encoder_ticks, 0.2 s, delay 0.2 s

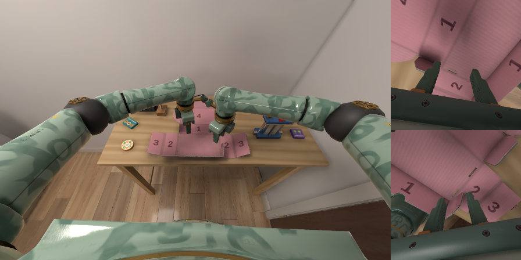R joints 78 24 -92 92 105 -99 49, 461 -89 918, 0 -1 -100, 78 -63 0, 36. L joints 75 12 -85 69 103 -101 14, 523 56 909, -1 0 -100, -96 -27 1, 54. Torso joints 381. Base. Head 2 53. Camera 126 3 1409, 60 2 -80, 4 -100 0
2940,2323,1002,3098,3241,919,2605,36,2907,2187,1078,2833,3225,896,2210,54,381,0,0,2048,2071,2651

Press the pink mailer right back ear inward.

2964,2301,994,2972,3266,950,2872,36,2934,2221,1053,2845,3273,893,2564,36,381,0,0,2048,2071,2651
